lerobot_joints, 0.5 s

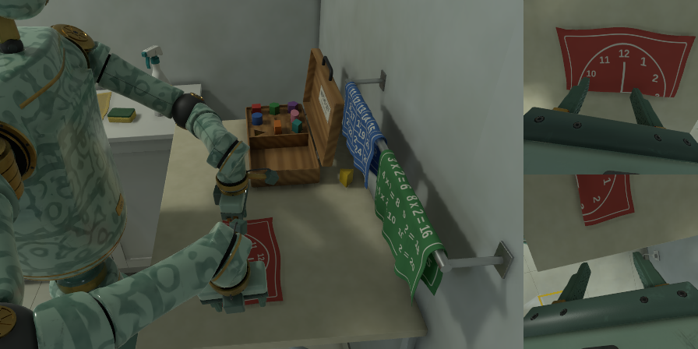R joints 89 70 -102 114 112 -71 -29, 414 -288 140, 8 31 -95, 100 -2 8, 69. L joints 60 1 -72 85 97 -131 111, 420 -37 95, 5 6 -100, -18 -98 -6, 67. Torso joints 400. Base. Camera 437 -788 805, 4 80 -60, 100 -8 -4
{"right_j1.pos": 89.2, "right_j2.pos": 70.2, "right_j3.pos": -101.6, "right_j4.pos": 113.6, "right_j5.pos": 111.9, "right_j6.pos": -70.8, "right_j7.pos": -29.4, "right_grip.pos": 63, "left_j1.pos": 60.3, "left_j2.pos": 1.3, "left_j3.pos": -71.9, "left_j4.pos": 85.4, "left_j5.pos": 97.5, "left_j6.pos": -130.5, "left_j7.pos": 110.8, "left_grip.pos": 60, "t1.pos": 400.3, "forward.pos": 0.0, "left.pos": 0.0, "turn_left.pos": 0.0}

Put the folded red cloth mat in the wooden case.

{"right_j1.pos": 90.3, "right_j2.pos": 68.9, "right_j3.pos": -100.7, "right_j4.pos": 107.9, "right_j5.pos": 122.0, "right_j6.pos": -75.8, "right_j7.pos": -33.8, "right_grip.pos": 63, "left_j1.pos": 60.8, "left_j2.pos": -1.3, "left_j3.pos": -69.5, "left_j4.pos": 79.9, "left_j5.pos": 97.8, "left_j6.pos": -126.8, "left_j7.pos": 114.9, "left_grip.pos": 63, "t1.pos": 400.2, "forward.pos": 0.0, "left.pos": 0.0, "turn_left.pos": 0.0}
